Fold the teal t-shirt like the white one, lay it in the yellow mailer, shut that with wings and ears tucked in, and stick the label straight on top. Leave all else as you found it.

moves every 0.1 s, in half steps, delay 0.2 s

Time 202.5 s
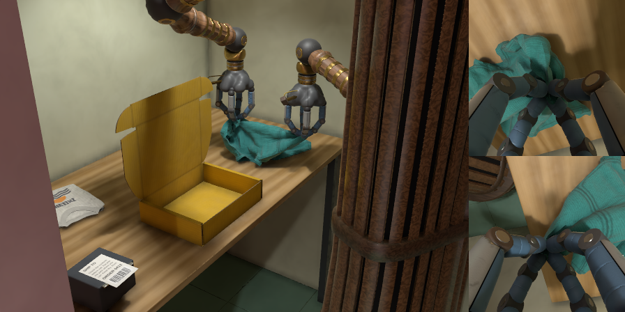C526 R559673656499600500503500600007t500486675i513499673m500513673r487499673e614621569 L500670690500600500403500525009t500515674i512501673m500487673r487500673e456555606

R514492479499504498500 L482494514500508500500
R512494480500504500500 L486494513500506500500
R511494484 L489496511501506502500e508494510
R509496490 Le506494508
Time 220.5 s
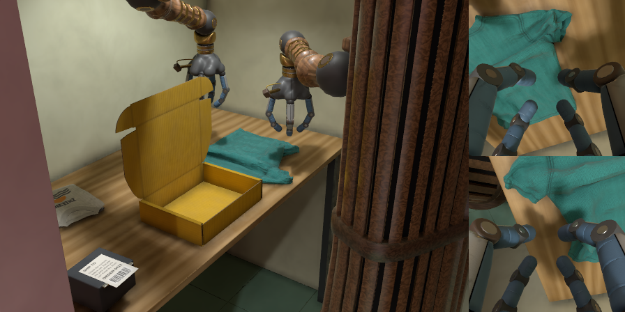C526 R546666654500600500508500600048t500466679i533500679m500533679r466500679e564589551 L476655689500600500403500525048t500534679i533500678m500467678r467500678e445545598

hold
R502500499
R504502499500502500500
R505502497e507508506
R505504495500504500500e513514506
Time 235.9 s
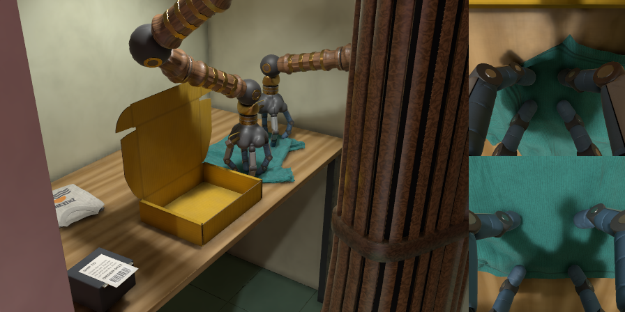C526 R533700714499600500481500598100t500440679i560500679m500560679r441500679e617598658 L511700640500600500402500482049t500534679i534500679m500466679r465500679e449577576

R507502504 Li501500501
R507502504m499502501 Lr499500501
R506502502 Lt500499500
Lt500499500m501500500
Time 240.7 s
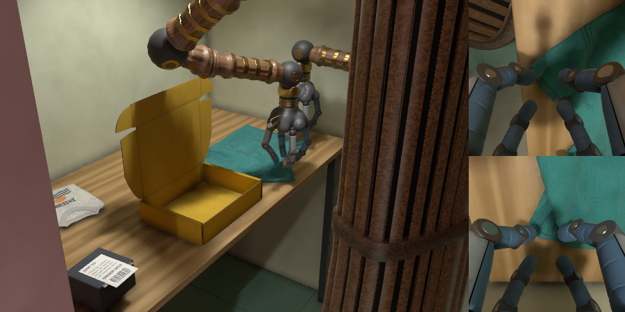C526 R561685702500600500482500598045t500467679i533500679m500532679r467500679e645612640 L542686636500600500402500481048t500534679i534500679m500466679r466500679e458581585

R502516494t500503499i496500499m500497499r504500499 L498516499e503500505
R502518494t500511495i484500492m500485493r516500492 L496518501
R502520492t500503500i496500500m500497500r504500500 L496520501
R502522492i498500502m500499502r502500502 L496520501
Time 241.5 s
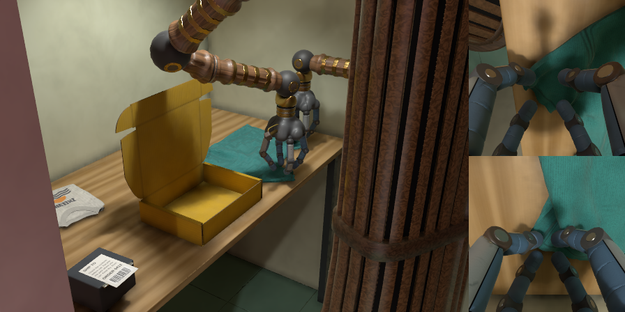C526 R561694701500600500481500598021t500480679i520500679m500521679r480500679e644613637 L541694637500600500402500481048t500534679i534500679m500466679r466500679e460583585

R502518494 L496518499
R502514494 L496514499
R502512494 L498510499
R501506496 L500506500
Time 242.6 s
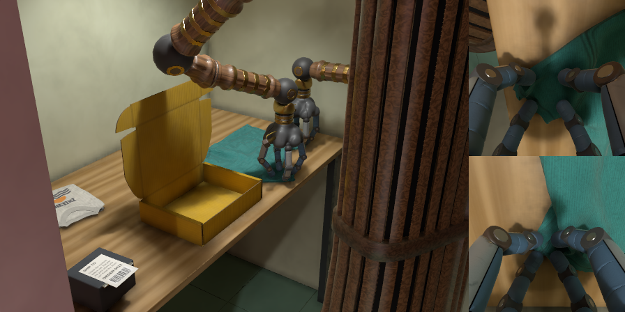C526 R562700700500600500481500598021t500479678i521500679m500520679r479500679e643614636 L540699637500600500402500481048t500534679i534500679m500466679r466500679e461585584

R501500498
R501502498 L501500498
L501502498
hold
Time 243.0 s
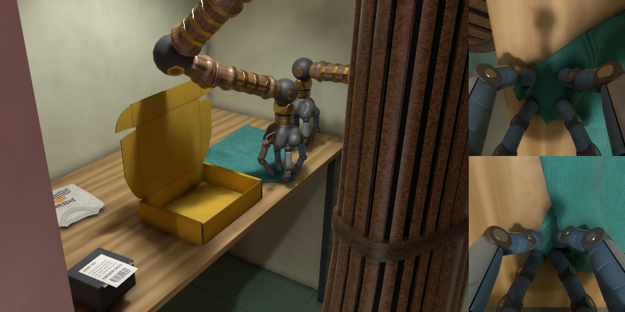C526 R562700700500600500481500598021t500479678i521500679m500520679r479500679e643614636 L540699637500600500402500481048t500534679i534500679m500466679r466500679e462585584

hold
R502502499 L501500498
L501502498
hold
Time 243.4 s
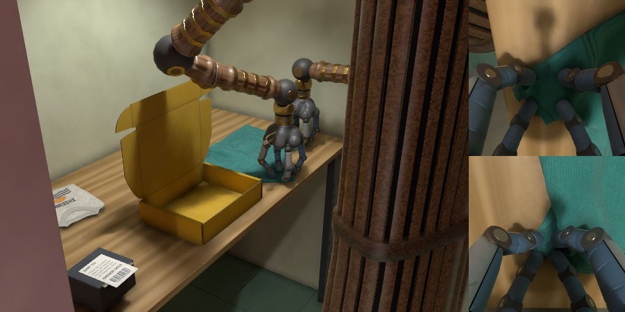C526 R562700700500600500481500598021t500479678i521500678m500520679r479500679e643614636 L540700637500600500402500481048t500534679i534500679m500466679r466500679e462585584

R503502497i501500501
R505502495 L501502498
R507502496
R511502497m500501500
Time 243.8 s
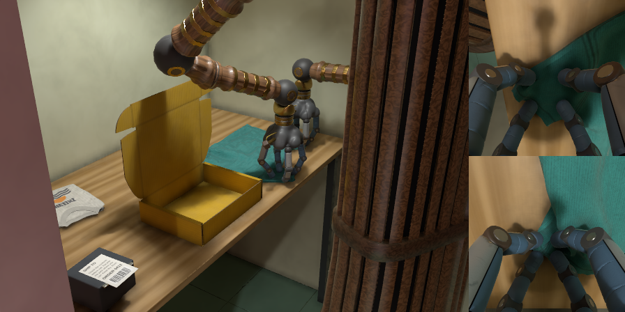C526 R562701700500600500481500598021t500479678i520500678m500520679r479500679e643614636 L540700637500600500402500481048t500534679i534500679m500466679r466500679e462586584

R514502495i501499501 Lm501500500
R514502495 L501502498
R514502495m500501501
R516504496i501499501 Lr500501500
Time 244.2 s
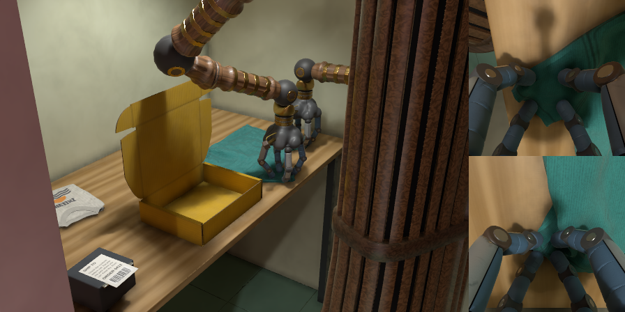C526 R563701699500600500481500598021t500479678i520501679m500520678r479500679e644615634 L540700637500600500402500481048t500534679i534500679m500466679r466500679e462586584

R516504494 L501502498500502500500
R516502494
R516504494 Lm500500501
R516504494 Lt500500501i500501501
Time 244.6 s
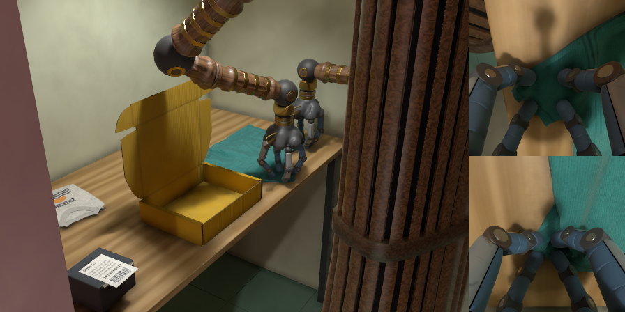C526 R566700699500600500481500598022t500479678i520500679m500521679r479500679e646616631 L540700637500600500402500482048t500534679i534500679m500466678r466500679e462585584

R518502495
R516502494
R514504494 L501504498
R512504495
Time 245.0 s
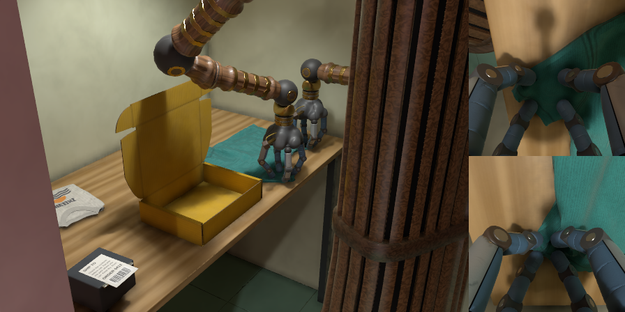C526 R569700698500600500482500598022t500479678i521500679m500521679r479500679e647617628 L540700637500600500402500482047t500534679i533500679m500467679r466500679e462585584

R512502495 L501502498m500499500
R512502495i502498501 Lt500500499
R509504496
hold
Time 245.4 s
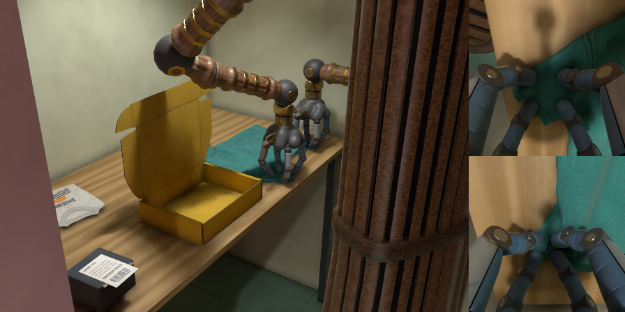C526 R571700697500600500481500598022t500479678i521500679m500521679r479500679e648618626 L540700637500600500402500482047t500534679i533500679m500467679r466500679e462585584

Li501500499r500499500
hold
hold
L501486498t500507500i508500500m501492500r493500500
L498470499t500514500i512500500m501485500r485500500
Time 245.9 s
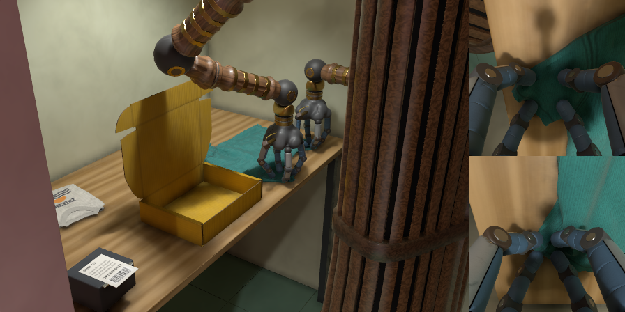C526 R572700697500600500481500598022t500479678i521500679m500521679r479500679e648618626 L540700637500600500402500482048t500534678i534500678m500467679r467500679e462585584

L498460501m500487500r487500500
L497458503t500506500m500493500r493500500
L494462507
L491468510m500501500
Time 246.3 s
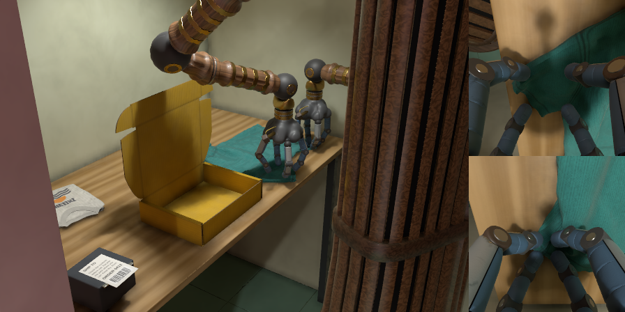C526 R572700697500600500481500598022t500479678i521500679m500521679r479500679e648618626 L539694638500600500402500482073t500546678i544500678m501454679r454500679e460583584

Rm499500499 L486472519
L480474528
Ri501499501 L473478538
L466480549
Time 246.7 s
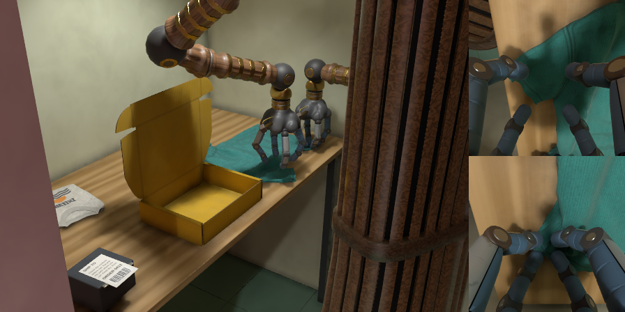C526 R572700697500600500481500598021t500479678i521500679m500520678r479500679e648618626 L536687642500600500402500482072t500546678i546500678m500454679r454500679e457579586

Rm500501501 L462482556
L463484558e499476525
L470490558e505480528
L476494558
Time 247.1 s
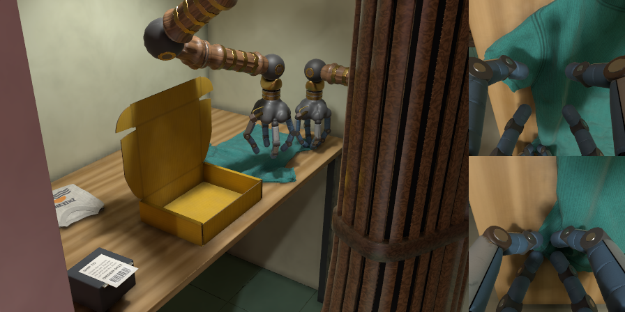C526 R572700697500600500481500598022t500479678i521500679m500521678r479500679e648618626 L528683654500600500402500482072t500546678i546500678m500454679r454500679e456574590

L484500558
Rm501500500 L490504559
L493510562
L499512564
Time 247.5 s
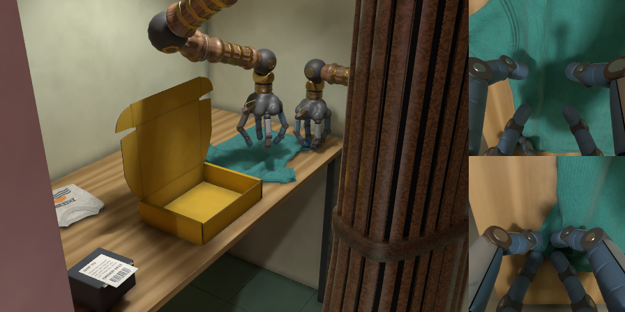C526 R572700697500600500481500598022t500479678i521500679m500521679r479500679e648618626 L524683666500600500402500482072t500546678i546500678m500454679r454500679e458573594

Rm500500501 L501516563
L502516561e545498541
Ri502499501 L504518555e545498539
L504520547
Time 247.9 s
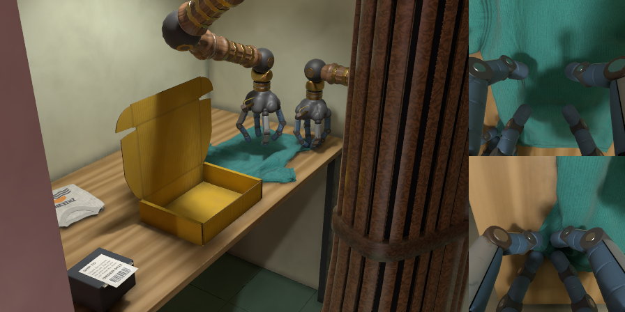C526 R572700697500600500481500598021t500479678i521500679m500520679r479500679e648618626 L524686680500600499402500482072t500546678i546500678m500454679r454500679e466573602

L504522536
Rm500501500 L504520530
L504526522
Rm500502500 L503532518
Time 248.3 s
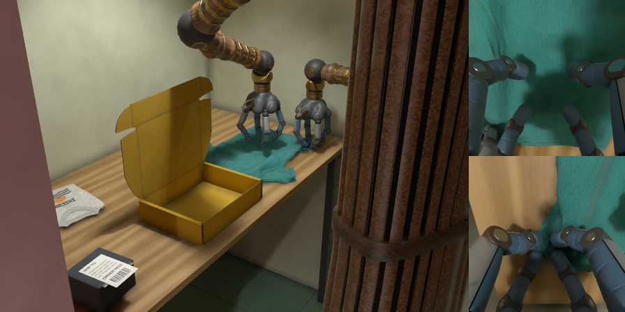C526 R572700697500600500481500598021t500479678i521500679m500520679r479500679e648618626 L525692691500600499402500482072t500546678i546500678m500454679r454500679e477574611

L503532511
L504528509
Rm499501501 L501516504
Rm499501501
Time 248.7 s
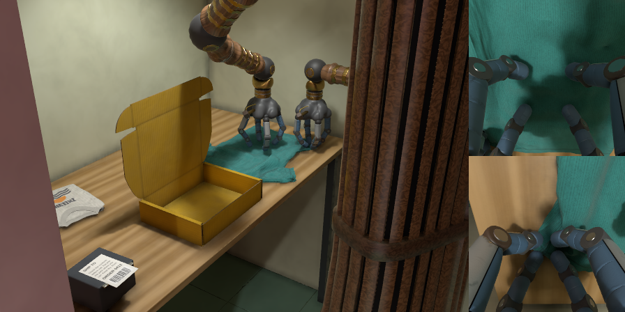C526 R572700697500600500481500598022t500479678i521500679m500521679r479500679e648618626 L525698694500600499402500482072t500546678i546500678m500454679r454500679e483576612

Ri501500501
hold
hold
L501502498
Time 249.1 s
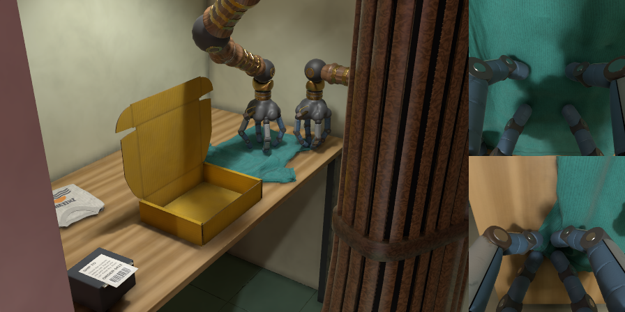C526 R572700697500600500481500598022t500479678i521500679m500521679r479500679e648618626 L526699694500600500402500482072t500546678i546500678m500454679r454500679e485577613

L501504498
L501506496
L501504498
L501504498
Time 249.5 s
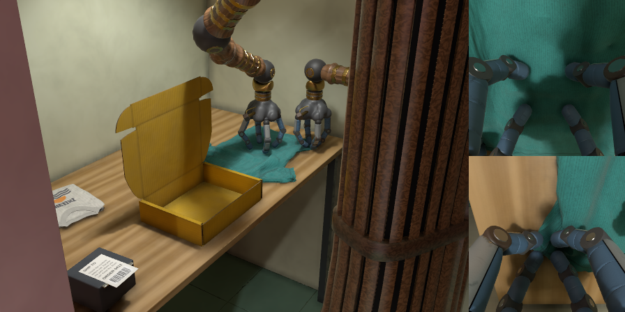C526 R572700697500600500481500598022t500479678i521500679m500521679r479500679e648618626 L526700695500600500402500482072t500546678i546500678m500454679r454500679e486578613

L499504498m500501500r501500500
Lt500497499i495500499m499505499r505500499
Lt500494498i491500497m499510497r510500497
Lt500492498i488500497m500512496r512500496
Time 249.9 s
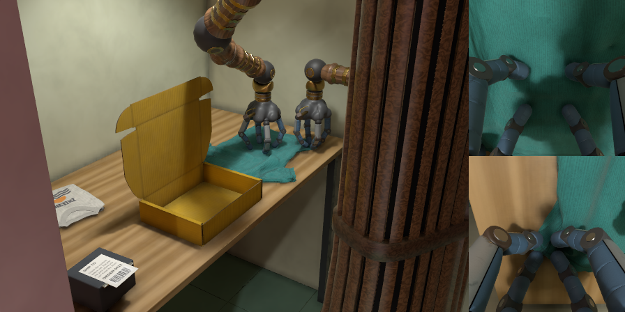C526 R572700697500600500481500598022t500479678i521500679m500521679r479500679e648618626 L526701695500600500402500482070t500546678i545500678m500456678r455500678e486578613

L501504496i492500498m500508498r508500498
R505504497 L501502498500498500500t500498500i498500500m500502500r502500500
R507504498 L499502498i502500502m500498502r498500502
R509504498 L497502497500498500500t500502502i503500502m500497502r497500502
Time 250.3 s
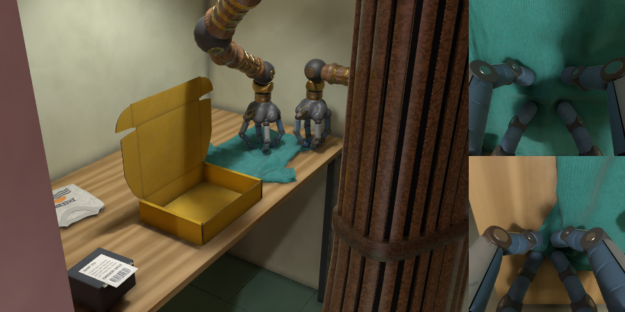C526 R572700697500600500481500598022t500479678i521500679m500521679r479500679e648618626 L525701695500600500402500481053t500538676i535500675m500466676r465500676e487578613

R509504498 Li504500502m500497502r496500502
R511504499 L497504497500498500500
R511504499 L495506496
R511504497 L493504496500498500500
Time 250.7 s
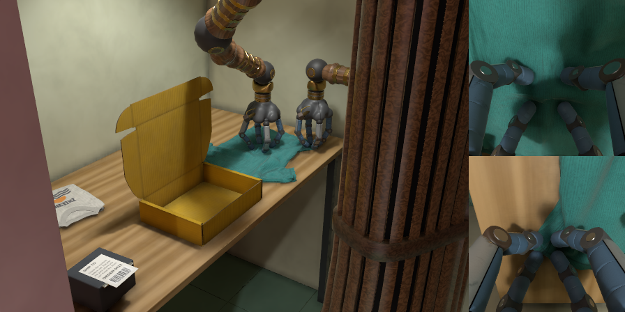C526 R573700697500600500481500598022t500479678i521500679m500521679r479500679e648618625 L525701695500600500402500480055t500538677i537500677m500464677r463500677e487578613

R511504497 L492504498m499498501
R511504497 L492506498500496500500
R513506499 L492506498i502501501
R513506499i500499500m499501500 L492504498t500503501r497501501
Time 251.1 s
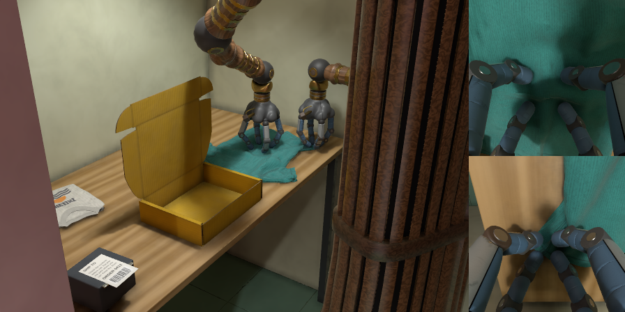C526 R575700697499600500481500598022t500479678i522500679m500521679r479500679e649618623 L524701695500600500402500478057t500538677i538499677m501462678r462499677e486578613

R513504499i499499500 L490504497500498500500
R515504498 L490504497500496500500i502501501m499500500
R515504498 Lr498501501
R513504499i497499499 L492504498501498502500
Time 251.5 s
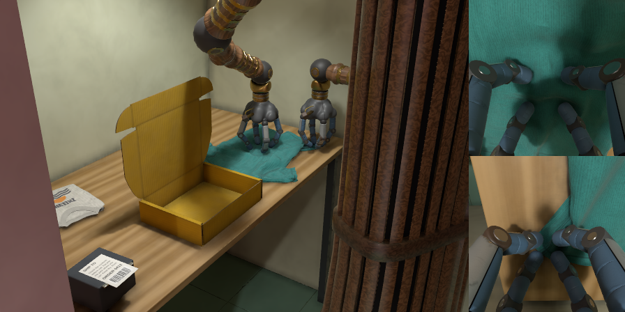C526 R577700698499600500481500598022t500479678i523500680m500521679r479500679e649619622 L523701695501600500403501477059t500539677i539499678m501461678r461499677e486578612

R513506499 L490504497501496502500
R513504497i496499499m501499500
R513504497i496499499 L492504498500498500500
Ri496499499 L492504498
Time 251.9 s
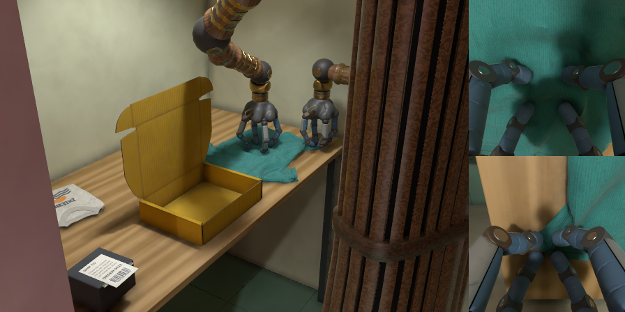C526 R579700698499600500481500598023t500479678i523500679m499522679r479500679e650619621 L523701695500600500403500475060t500539678i540498678m501460678r461499678e485578612

R509504498 L492504498
Ri495499498
hold
Ri494499498 L495504496
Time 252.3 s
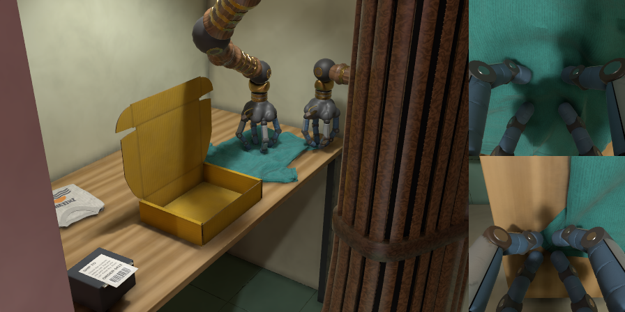C526 R580700698499600500481500598022t500479678i522500679m500521679r479500679e650619620 L522701695500600500403500474060t500539678i540498678m501460678r461499678e485578612

Ri494499498
Ri495499498
hold
Rt500498500i497499498m500501500r499500500 Lt500501501i500502501r499501501
R503500497t500493501i504499499m500507500r493500501 L495494496t500494498i491502497m499511496r509501497
R503496497t500488500i512500499m500514500r488500500 L493482494t500485494i478502491m499523490r522501491
R501490496t500490500i514500500 L496470493t500477489i467501483m500534483r533501483
R501484496i513500500m500508500 L498460491t500480491i472500485m500529485r528501485
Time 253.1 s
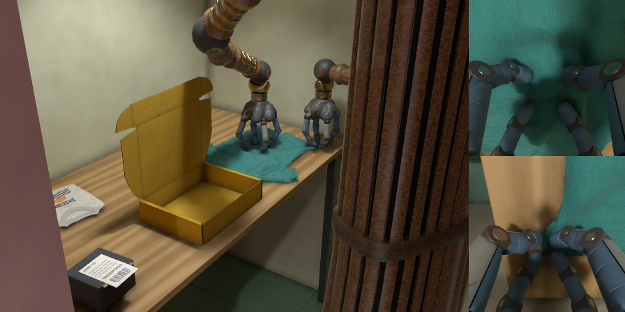C526 R580701698500600500482500598025t500477679i520499678m500522679r478500679e650619620 L522700695500600500403500474057t500539678i538499678m500462678r462499678e485578612

R501484496i506501501m500502500 L499458487t500513507i515500509m500484509r485500509
R501488496i501501501 L501468490500502500500t500518510i521499513m500479513r479499513
Lt500515509i521499512m500478512r479499512
Ri498500501
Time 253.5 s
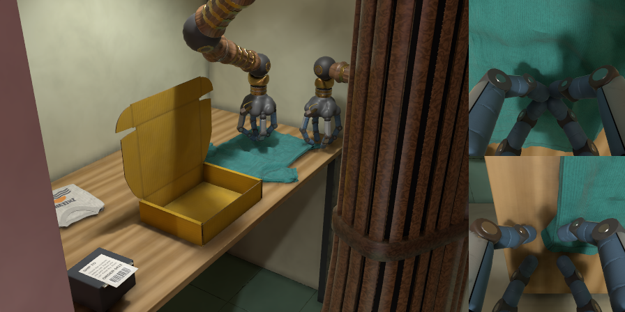C526 R580698698500600500481500598047t500467679i535500678m500533679r467500679e650619620 L521692693500600501403500474025t500526674i519501671m500481671r481500671e477575609

hold
R501496498 L499492496t500499500
R501492496 L499480489
R499488496 L498470485
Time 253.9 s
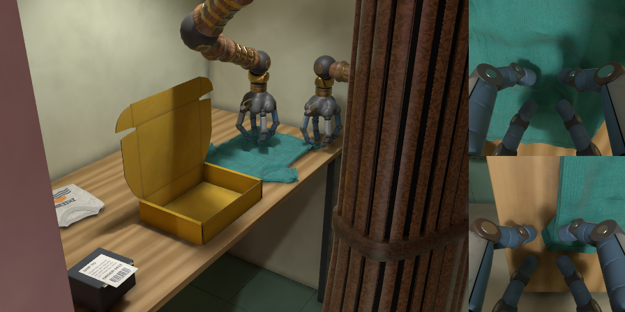C526 R580698698500600500481500598046t500467679i533500679m500533679r467500679e650619620 L521691693500600500403500475048t500534679i533500678m500466679r467500679e477575609

R499486496 L499464481500502500500
R499484498 L500462479
R499484498 L499462475
R497482497 L498462470500502500500
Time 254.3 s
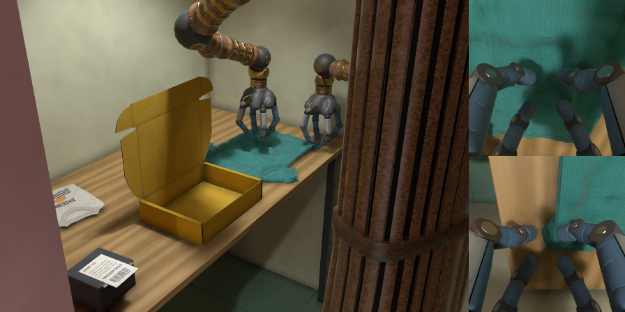C526 R580695698500600500481500598046t500467679i533500679m500533679r467500679e650619620 L521685690500600501403500476048t500534679i533500678m500466679r467500679e471573607

R497482497 L497462466e467484485
R497482497 L497462460498502499500
R497482497 L498462454
R495482496 L499462450498502499500
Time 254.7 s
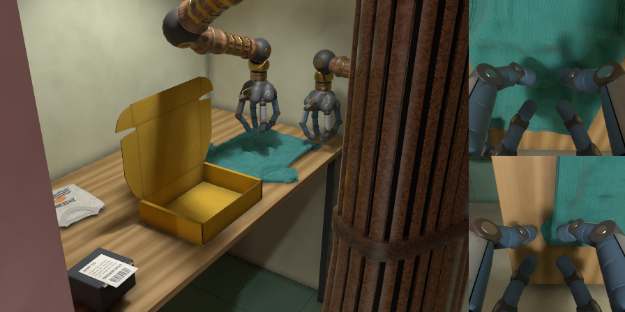C526 R580692698500600500481500598046t500467679i533500679m500533679r467500679e650619621 L521677684499600501403500477048t500534679i533500678m500466679r467500679e463570602

R493484496 L500464448
R492484498 L502466447498502499500
R492484498 L504466447e471486476
R490484499 L504468447498502499500
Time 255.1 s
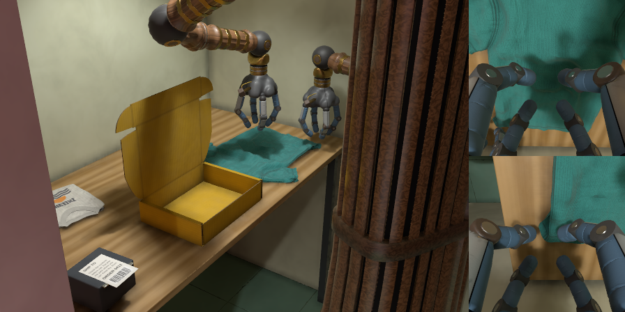C526 R578689698500600500481500598046t500467679i533500679m500533679r467500679e650619621 L520669675500600501402500478048t500534679i533500678m500466679r467500679e457569597

R488484499 L506472450
R488486499 L507474452498502499500
R488488497 L508474455
R488488497 L512478458498502499500
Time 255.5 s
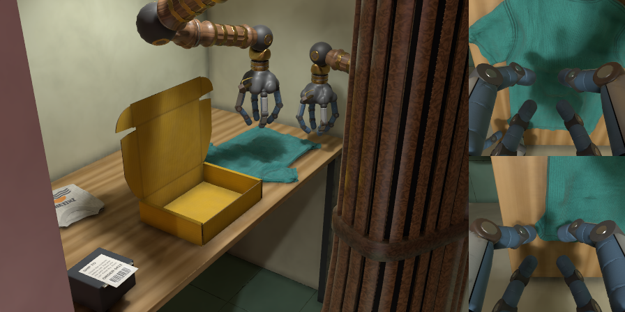C526 R576685698501600500482500598046t500467679i533500679m500533679r467500679e650618624 L521663664500600501402500479048t500534679i533500678m500466679r467500679e451566591

R488490499 L511480460
R488492499 L512482464
R492492500 L511486468500502500500
R494492498 L509490475
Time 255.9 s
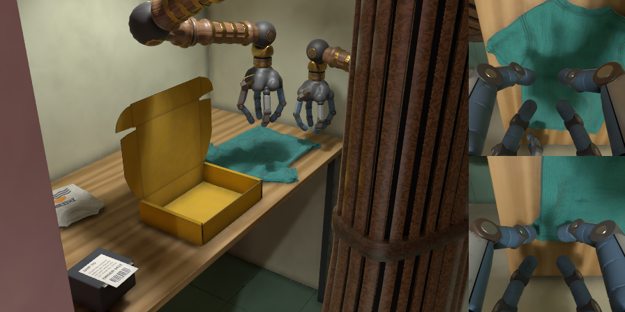C526 R573683698501600500482500598046t500467679i533500679m500533679r467500679e649617627 L523657653500600500402500481048t500534679i533500678m500466679r467500679e446566586

hold
L501498496
R501500498
hold
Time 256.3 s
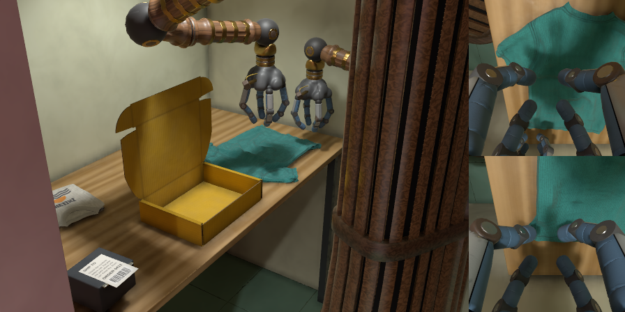C526 R571682698501600500481500598046t500467679i533500679m500533679r467500679e648617628 L525656650500600501402500481048t500534679i533500679m500466679r467500679e446565584

R501500498 L504502495
R501504496 L511510491e504502507
R503508497 L516518486
R502510499 L519522483
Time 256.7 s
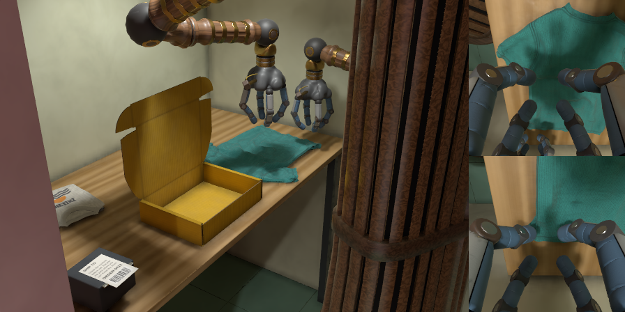C526 R571682698500600500481500598046t500467679i533500679m500533679r467500679e648617627 L525657649500600500402500481048t500534679i533500679m500466679r467500679e446566585

R502512501e504494509 L524524482
R501512498 L524528480
R501512498 L524532480
R501514498499500502500 L524536480
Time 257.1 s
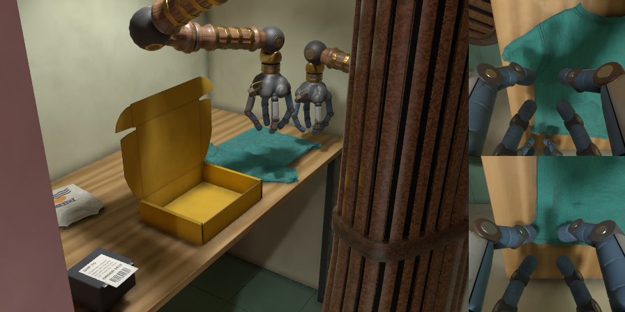C526 R571685698501600500481500598046t500467679i533500679m500533679r467500679e648617628 L530662645500600500402500481048t500534679i533500679m500466679r467500679e448569585

R502516499 L522538479
R502516499 L520538481
R501516498 L520540481
R501516498 L519542484500500500500
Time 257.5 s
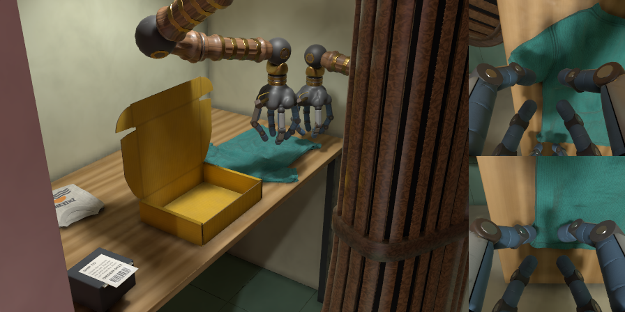C526 R571689698500600500481500598046t500467679i533500679m500533679r467500679e648617627 L535671641500600500402500481048t500534679i533500679m500466679r467500679e452575584

R501516498 L516542486
R500516500 L514544487
R500516500 L511544491
R501516498 L511542491
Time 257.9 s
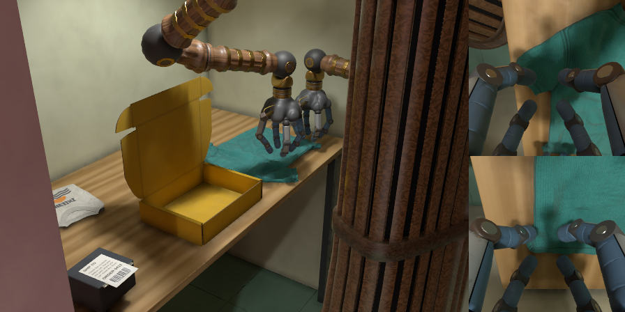C526 R571693698500600500481500598046t500467679i533500679m500533679r467500679e647617627 L538681639500600500402500481048t500534679i533500678m500466679r467500679e456580583

R501514498 L507542491
R501514498 L506542493
R502514499 L505538495
R502512499 L504536495
